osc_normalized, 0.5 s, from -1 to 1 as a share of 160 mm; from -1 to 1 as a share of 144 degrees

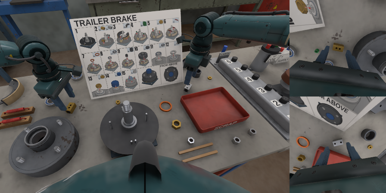R 555 -189 68, -1 0 -100, 81 -58 -1, 54. L 442 288 52, 0 -1 -100, -99 13 0, 54. Base. Camera 108 0 452, 66 0 -75, 0 -100 0

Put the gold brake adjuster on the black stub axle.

[0.013, -0.002, -0.129, -0.001, 0.001, 0.012, 0.02, -0.002, -0.003, -0.029, 0.000, 0.000, 0.000, 0.03, 0.000, 0.000, 0.000]
